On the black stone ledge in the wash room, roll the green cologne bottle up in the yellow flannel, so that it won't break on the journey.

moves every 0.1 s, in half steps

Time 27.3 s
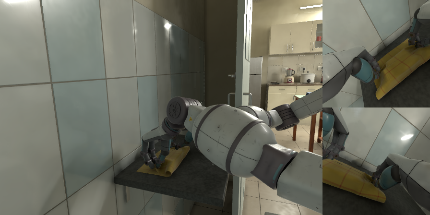C511 R512581467448583518426445540000t522547654i534562655m509562655e656563511 L493581424494600507582509444000t522448651i533431653m508433652e587552317

hold
R497500502t501519493i497492497m499492495 L496500501t501492497m500503499
R495500503t501508496i499502500m500502498 L494500502t500501500i500498500m500496501
R494500506t500490499i500515502m500517500 L492498503t499514502i500488501m501487502
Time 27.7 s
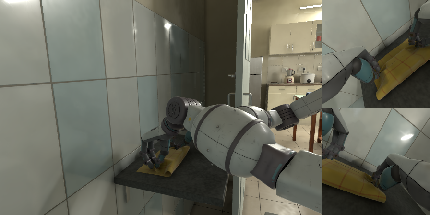C511 R511581467448583518426445540000t522548653i534564655m510564654e656563511 L492581425494600507582509444000t522448651i533430653m509431653e586552317

R494500506t499481500i501522501m499519500 L494498502t499522502i500484501m501482502
R494498506t499478501i500520500m499520500 L494498502i500486501
R496496505i500516499m499513500 L494496502t500511501
R497486507t500487500i499507499m500507500 L492484498
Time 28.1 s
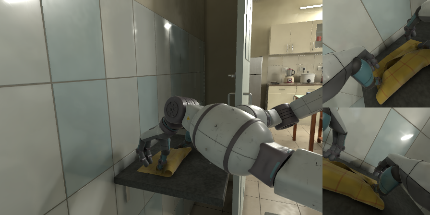C511 R510579468448583518426445540034t522532653i534587655m509587654e656562511 L491580425494600507582509444034t521469653i533415655m510415655e586551318

R502472511t499489500 L493468497
R521456510498498494500e503476527 L501456502497496495500
R546450508495498486500t500501501e510470539 L513454513492494488500
R574458506494496477500t500504501e520472547 L527464530487492480500
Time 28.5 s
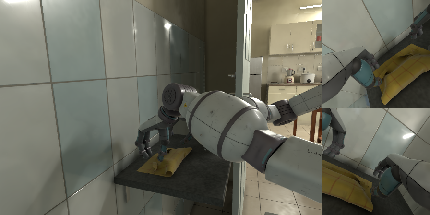C511 R517570470453587516423451540043t521524653i533589655m509588654e657558516 L492571426499600504584503446035t521470653i533414655m510415655e583548321

R595476501492494470500e529480546 L538486542482490473500
R604486500491494465500t500502500e531482546 L541500547481488472500
R604486497491492465500e528482541 L541508547483486471500
R603488496491492465500e527482537 L542514544483488471500
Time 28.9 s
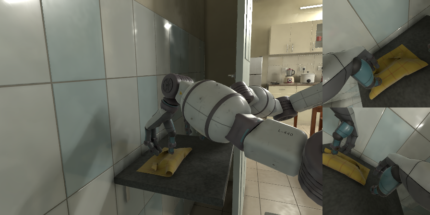C511 R539568469473596508412472538040t521527654i533589655m509588654e663555525 L502571435520598492587478455035t521470653i533414655m510415655e578544335

R603484496491494465500e525480534 L538516539483490475500
R600486498491494465500e522482529 L530514530488492482500
R593488498490494468500e520486525 L521514520491494487500
R571492498493496476500 L508506509
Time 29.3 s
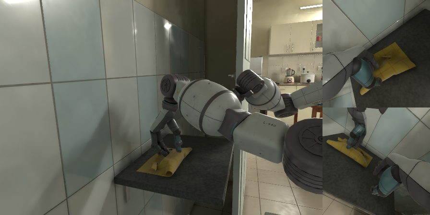C511 R560565469494600502407494535041t521527654i533589655m509588654e668551532 L508574440533593486585464462035t521470653i533414655m510415655e576542346

R547494498495498482500
R523498499498498489500 L500500500
Lm499499500
R500500500
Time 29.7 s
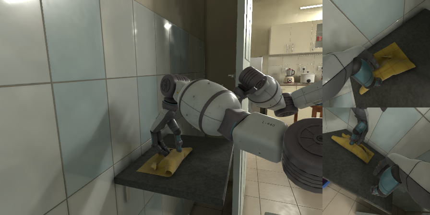C511 R565565468499600500406499534041t521527654i533589655m509588654e670551533 L508574440533593485585464462035t521470653i533414655m509414655e576542347

hold
hold
L503504498501500504500
L509506496504500509500
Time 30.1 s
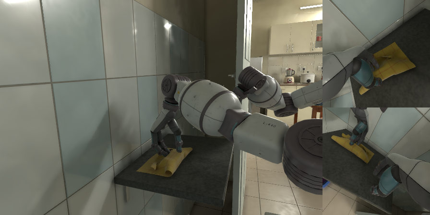C511 R565565468500600500406500534041t521527654i533589655m509588654e670551533 L508574440532594486586465462035t521470653i533414655m509414655e576542346

L517506493507500514500
R502500499 L524502489509500520500
L525496488512500528500m501501500
L525492488515500533500
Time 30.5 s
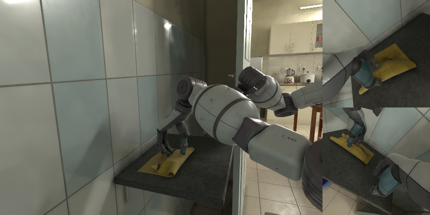C511 R565565468500600500406500534041t521527654i533589655m509588654e670551533 L512574439514599493590485460035t521470653i533414655m509414655e580548336

L524494489516500535500e527526426
L522500490516502535500
L519504492516502535500
L517508493514500532500
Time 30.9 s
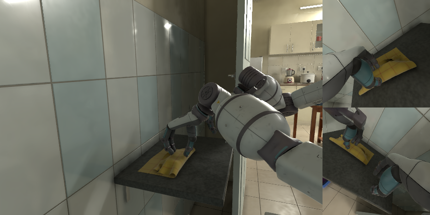C511 R565565468500600500406500534041t521527654i533589655m509588654e670551533 L516574437488599505590513459035t521470653i533414655m510414655e586553321

L509514496510500522500
L500518500505500511500
L491518504501500502500
L486516507498500494500
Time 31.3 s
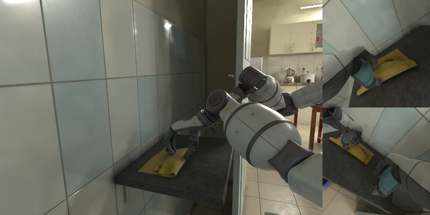C511 R565564468499600500406499534041t521527654i533589655m509588654e670551533 L515576437481598508589521460034t521470653i533415655m509416653e590557317

L481516508495500489500m499498501
L478516507493500486500
L478514510490500478500m500495502
L475512510487500470500m500494503
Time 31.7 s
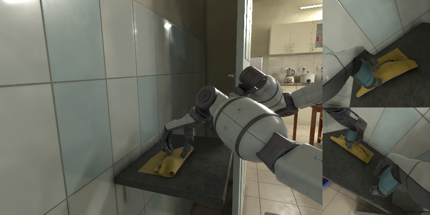C511 R565564468499600500406499534041t521527654i533589655m509588654e670551533 L512576439491600503591509459034t521471654i533414655m509417652e587555323

L475514510485500464500m500494504e466466557
L477514508484500462500m500494504
L480514509483500461500m500496503
L482514510483500461500t500498500
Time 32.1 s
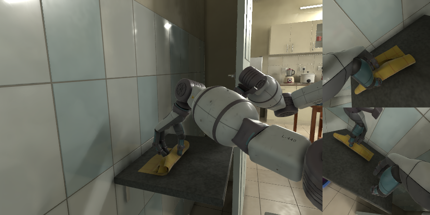C511 R565564468500600500406499534041t521527654i533589655m509588654e670551533 L508576440517598493590482460038t521471653i533413655m509412655e580547335

L484514508483500463500
L484514508484500465500m501499501
L486516507484500465500m501500501
L487518506484500462500i501502500
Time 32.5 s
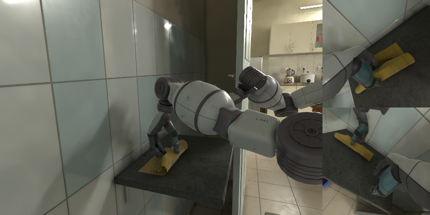C511 R565564468500600500406499534041t521527654i533589655m509588654e670551533 L506576441540590482582456463038t521471654i533414655m509412656e575540351

L490516507485500464500t500497499m500501500
L492516506486500468500
L497512502489500481500t501496499
Lm500501499
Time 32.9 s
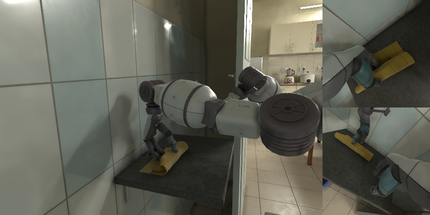C511 R565565469500600500406500534041t521527654i533589655m509588654e670551533 L504577442556579475572438468037t521471653i534415655m509413656e573531367

Li499501499
L502504499
Lt501496500
L497502502501500502500t501501500i499495500m499496500
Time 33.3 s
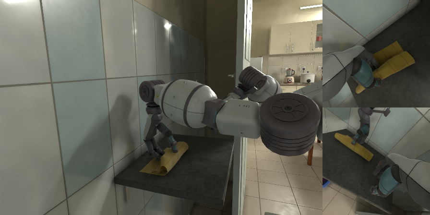C511 R565564468500600500406500534041t521527654i533589655m509588654e670551533 L504577442556579475572439468036t521470653i534415654m509414655e573531367

L490500507503500505500t501504500i500492500m500494500
L489494505506500513500t501505500
L495484503510502525500t501505500
L503482498514500532500t500503501i500500501
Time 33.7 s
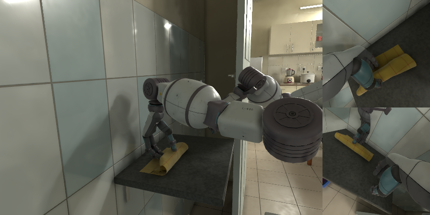C511 R565565469500600500406500534041t521527654i533589655m509588654e670551533 L502576443545587479579450465048t522476653i534407654m509408655e573533363

L510486493516500535500e508536412
L512494492516500535500t499500500
L514502493515500533500
L514508493515500533500
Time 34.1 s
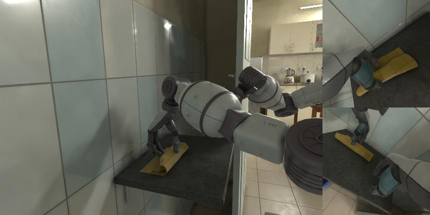C511 R565565468500600500406500534041t521527654i533589655m509588654e670551533 L504575442521597490589476461048t521477653i533408655m509408655e576541345

L513510494515500533500
L513510494515500533500
L511510495518500534500
L505506497513500527500t500498500
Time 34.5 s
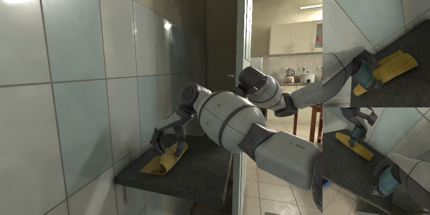C511 R565565468500600500406500534041t521527654i533589655m509588654e670551533 L506576442500600500591500459049t521477653i533408655m509408655e582550331

L502502499506500513500
Lt500499500
hold
hold
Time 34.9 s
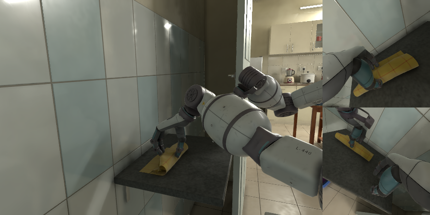C511 R565565468500600500406500534041t521527654i533589655m509588654e670551533 L505576442494600502591506459047t521476653i533408655m509408655e583551329

hold
Lt500498500i500503500m500502500
Lt500495500i500506500m500506500
Li500507500
Lt500495500i500507500m500506500
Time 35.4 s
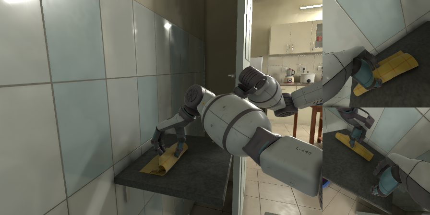C511 R565565468500600500406500534041t521527654i533589655m509588654e670551533 L505576442494600502591506459039t521473653i533413655m509413655e583551329

Lt500496500i500507500m500506500
Lt500496500i500507500m500506500
Lt500495500i500507500m500506500
L500502500t500494500i500508499m500506500
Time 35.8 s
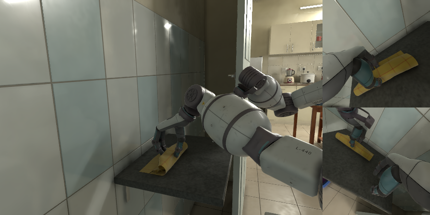C511 R565565468500600500406500534041t521527654i533589655m509588654e670551533 L505576442494600502591506459032t521472654i534419656m509419655e583551329

Lt500498500i500507499m500506500
Li500504499m500507499
Lt501494499i499505499m499503499
Lt501486498i499507498m499505498
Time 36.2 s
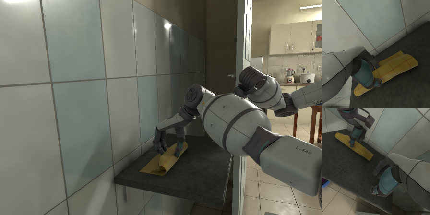C511 R565565468500600500406500534041t521527654i533589655m509588654e670551533 L505576442494600502591506459032t521474654i534422656m510422656e583551329

Lt502480496i498510497m499508496
Lt502476494i498512496m499510495
hold
L497502499496500491500t502477495
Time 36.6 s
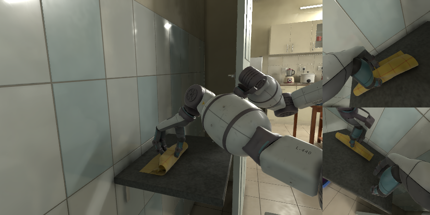C511 R565565468500600500406500534041t521527654i533589655m509588654e670551533 L506576442494600502591506459031t521473654i534421656m509421655e583551329

L494502502491500480500
L492502503487500470500
L495502503484500465500
L498502501484500462500
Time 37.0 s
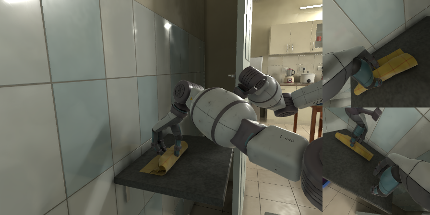C511 R565565468500600500406500534041t521527654i533589655m509588654e670551533 L505577442513599494590485460031t521473654i534422655m509422654e579546338

L501504502484500462500
L500506500483500463500e479462562
L500508500483500463500m500509497
L500510500483500463500
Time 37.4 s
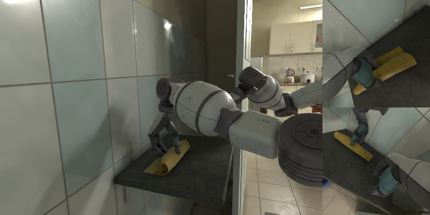C511 R565565468500600500406500534041t521527654i533589655m509588654e670551533 L506577441539590483582457463031t522473654i534422655m509422654e575539351

L500514500483500463500
L498516501483500463500
L498516501485500467500
L499514503491500480500
